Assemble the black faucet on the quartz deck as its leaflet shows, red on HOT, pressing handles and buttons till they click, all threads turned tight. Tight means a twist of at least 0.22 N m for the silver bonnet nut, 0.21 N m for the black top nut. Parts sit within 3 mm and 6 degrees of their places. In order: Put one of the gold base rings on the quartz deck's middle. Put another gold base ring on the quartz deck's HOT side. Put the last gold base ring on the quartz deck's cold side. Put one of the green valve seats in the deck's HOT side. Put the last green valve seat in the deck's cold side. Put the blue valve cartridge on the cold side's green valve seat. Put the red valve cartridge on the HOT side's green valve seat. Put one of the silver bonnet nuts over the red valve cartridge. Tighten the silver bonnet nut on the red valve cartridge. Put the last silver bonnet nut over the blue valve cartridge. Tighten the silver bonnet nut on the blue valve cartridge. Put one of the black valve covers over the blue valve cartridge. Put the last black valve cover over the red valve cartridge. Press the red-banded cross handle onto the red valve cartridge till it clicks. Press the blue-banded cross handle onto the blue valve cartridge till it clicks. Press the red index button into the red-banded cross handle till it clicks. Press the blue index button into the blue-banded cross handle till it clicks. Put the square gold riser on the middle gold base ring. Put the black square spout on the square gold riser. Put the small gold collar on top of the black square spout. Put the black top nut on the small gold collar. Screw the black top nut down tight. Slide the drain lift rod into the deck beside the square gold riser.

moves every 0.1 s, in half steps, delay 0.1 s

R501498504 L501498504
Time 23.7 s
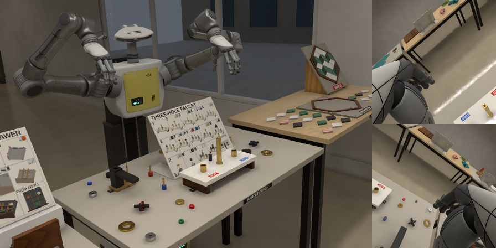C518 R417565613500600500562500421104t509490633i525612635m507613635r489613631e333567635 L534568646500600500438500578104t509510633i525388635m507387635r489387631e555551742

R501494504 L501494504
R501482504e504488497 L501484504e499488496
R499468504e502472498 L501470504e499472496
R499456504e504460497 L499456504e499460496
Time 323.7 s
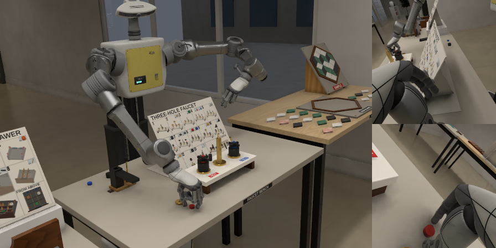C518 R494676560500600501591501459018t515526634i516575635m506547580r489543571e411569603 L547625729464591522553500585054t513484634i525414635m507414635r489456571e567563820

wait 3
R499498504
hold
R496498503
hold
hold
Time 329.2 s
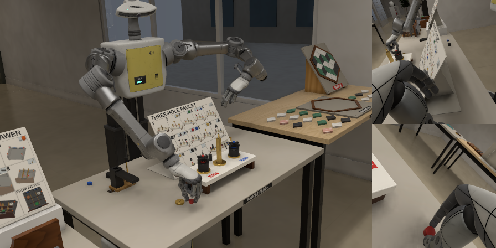C518 R494669561500600500591500459007t516533634i517566636m507547571r489544563e409565602 L547625729464591522553500585054t513484634i525414635m507414635r489456571e567563820

R509416541500506500500e489430498
R510408549502506500500
R513408555502506500500
R515418564500508502500
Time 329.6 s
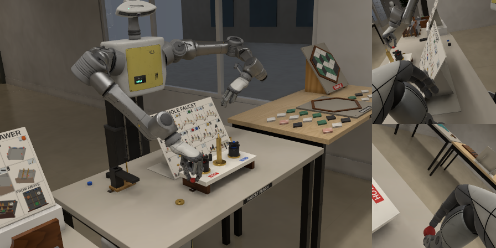C518 R497651570500600500589500455007t516533634i517566636m507548570r489545562e404552601 L546625729464591522553500585054t513484634i525414635m507414635r489456571e567563819

R520428576500510502500
R525452589502510502500e513470506
R526476597502512502500e523490504 L498498500
R526490599500512500500e535502504
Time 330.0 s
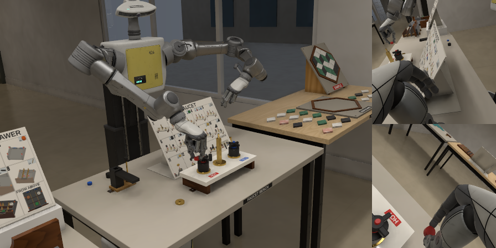C518 R502638587500600500585500448007t516533634i517566636m507548570r489545562e403542602 L546625729464591522553500585054t513484634i525414635m507414635r489456571e567563819

R525498591500512500500
R518504570502508500500
R510512547502504500500
R504520524500502500500
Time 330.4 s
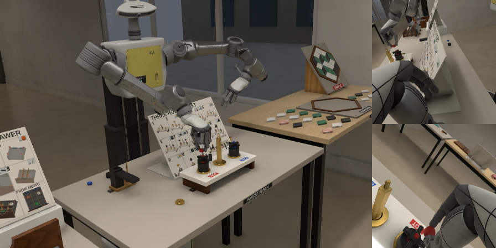C518 R507638604500600500581500441007t516533634i517566636m507548570r489545562e409543603 L547625729464591522553500585054t513484634i525414635m507414635r489456571e567563819

R499522506
R496514501
hold
hold
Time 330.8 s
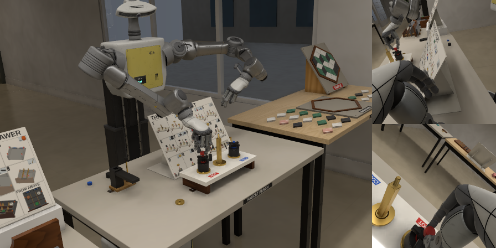C518 R508642606500600500581500441007t516533634i517566636m507548570r489545562e411547603 L547625729464591522553500585054t513484634i525414635m507414635r489456571e567563819

hold
R498500500503500504500
R498500500505500507500
R498504500505500505500
R498506500
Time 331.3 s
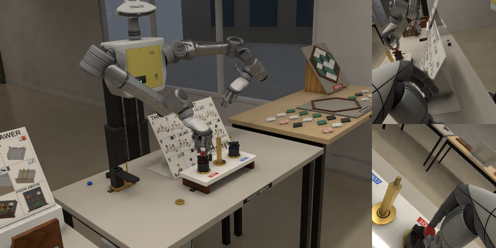C518 R508642606497600502581503441007t516533634i517566636m507548570r489545562e412546603 L547625729464591522553500585054t513484634i525414635m507414635r489456571e567563819

R498506500
R496506501
R496504501
hold
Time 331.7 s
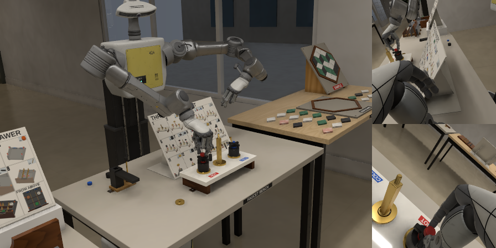C518 R508644606496600503581505441007t516533634i517566636m507548570r489545562e413547603 L547625729464591522553500585054t513484634i525414635m507414635r489456571e567563819

hold
R496504501t501511497i501491497r500500501
R496508501t502519494i503482494m500500501
R498510500t503528489i505473489m499500500
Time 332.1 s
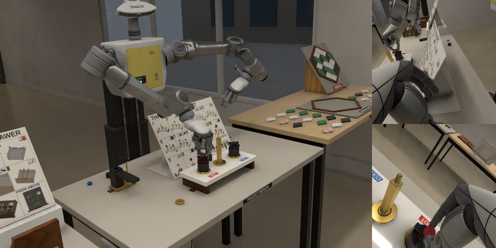C518 R508644606496600503581505441007t516534634i517566636m507548570r489545562e413547603 L547625729464591522553500585054t513484634i525414635m507414635r489456571e567563819

R498512500t503528489m500500499r500501499
R496510501t503529488i505473488r500501498
Rt503528489m500501498
R496498501t503528489e509494503
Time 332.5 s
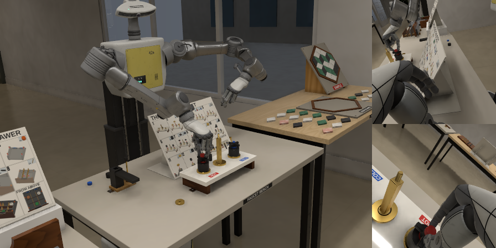C518 R508645606497600503581504441006t516535634i517565635m507548569r489546561e413548603 L546625729464591522553500585054t513484634i525414635m507414635r489456571e567563819

R496490503500500502500t503528489
R498490502t503528489
Rt503528489
R496492503t503528489
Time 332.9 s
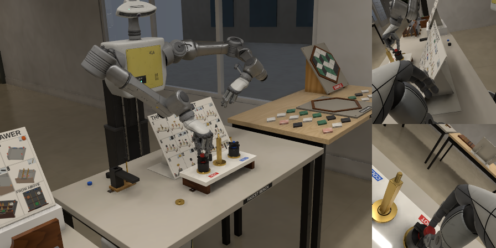C518 R508644606496600503580505441006t516535634i518565635m507549568r489546561e413546603 L547625728464591522553500585054t513484634i525414635m507414635r489456571e567563819

Rt503528489
Rt501514495i502485494
Rt498494502i500498499m500500502r500499502
R494504503t497485504i499508502m500498504r500499505
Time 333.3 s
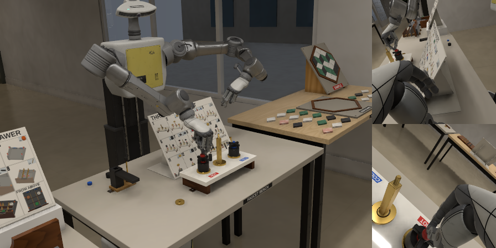C518 R508643606496600502581505441000t519549630i518559634m507549568r489546561e413546603 L547625729464591522553500585054t513484634i525414635m507414635r489456571e567563819

Rt497482504i499511502m500498508r500497507
Rt496480504i498514502m500499504r500498507
Rt497484502m500500502r500499505
Rt499495501i499504500m500500502r500500503
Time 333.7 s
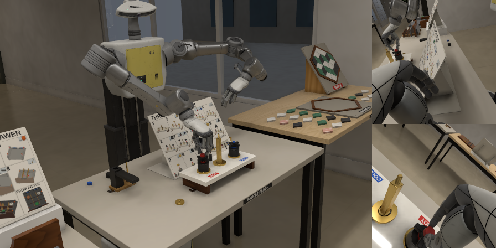C518 R508643606496600503581505441010t516533634i517570636m507547574r489543568e413546603 L547625729464591522553500585054t513484634i525414635m507414635r489456571e567563819

Rt500501500i500500499r500500502
Ri500499500
R496498501500500498500i500499500m500500502
R496500501497500496500m500500502
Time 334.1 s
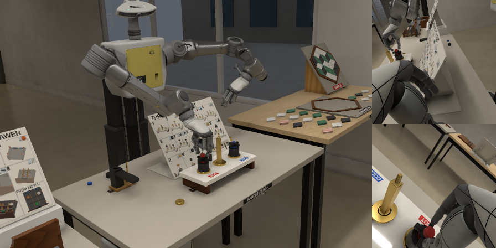C518 R508644606496600503581505441015t515529634i516573635m507547576r489543571e413546603 L547625729464591522553500585054t513484634i525414635m507414635r489456571e567563819

R496500501497500494500m500500502
R496502503497500494500m500500502
R496504501m500500502
R496506501
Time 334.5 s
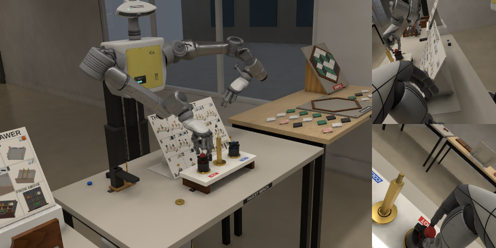C518 R508644607499600501581501441015t515529634i516573636m507547579r489543571e412548603 L547625729464591522553500585054t513484634i525414635m507414635r489456571e567563819

R496506501
hold
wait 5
R498498498
hold
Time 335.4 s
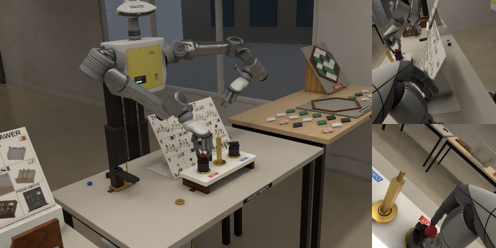C518 R508645607499600501581501441015t515529634i516573636m507547580r489543571e412550603 L547625729464591522553500585054t513484634i525414635m507414635r489456571e567563819

hold
hold
Rt501503500i500496500
Rt501505500i500494500
hold
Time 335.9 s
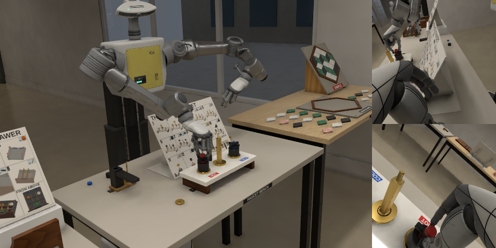C518 R508645606499600501581501441012t515530634i517571636m507547580r489543571e412549603 L547625729464591522553500585054t513484634i525414635m507414635r489456571e567563819

Rt500504500i500494500
Rt500499500i501494500
Rt500502499i500496499
Rt500507498i501493497m500500498r500500498
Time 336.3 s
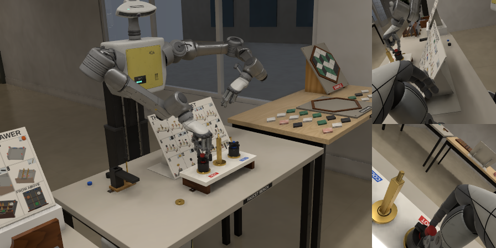C518 R508645606499600501581501441008t515532634i517567636m507547580r489543571e412549603 L547625729464591522553500585054t513484634i525414635m507414635r489456571e567563819

Rt501508498m500500496r500500497
Rt501509498i501493498r500500497
Rt500508498m500500497r500500497
R496498501t500507498i501492498m500500497r500500497
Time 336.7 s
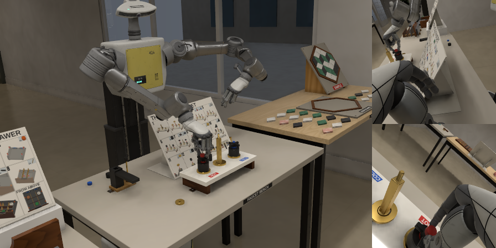C518 R508645606499600501581501441007t516534634i517566635m507547576r489543568e412550603 L547625729464591522553500585054t513484634i525414635m507414635r489456571e567563819

Rt500507499m500500497r500500497
Rt500507499m500500497r500501497
Rt500507499m500500497r500501497
hold
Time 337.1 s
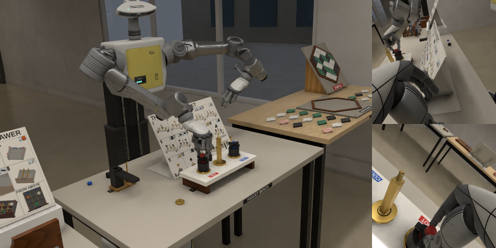C518 R508645606499600501581501441007t516534634i517566636m507547573r489544564e411550603 L547625729464591522553500585054t513484634i525414635m507414635r489456571e567563819

Rt500507498m500501498r500501498
hold
R496502501t501514495i502485495r500501500
R496508501t502523492i504476491
R496512501t502527489i505472488m500500499r500501500
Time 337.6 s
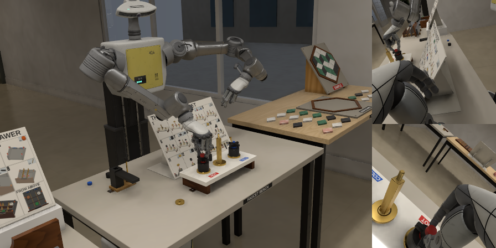C518 R508645606499600501581501441006t516534634i517566635m507548570r489545562e411550603 L547625729464591522553500585054t513484634i525414635m507414635r489456571e567563819

R496516501t502527489m500500498r500501499
R496518501500500500500t502528489r500501498
Rt503527490
R496514503t503527490
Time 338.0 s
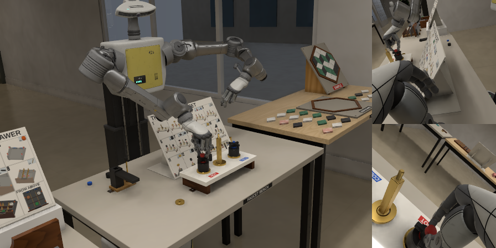C518 R508645606501600500580499441005t516535634i518565635m507548569r489547561e411551603 L546625729464591522553500585054t513484634i525414635m507414635r489456571e567563819

R496508503t503527490m500501499
R496500503t503527490
R498494502t503527490
R498492502t503527490i503472488
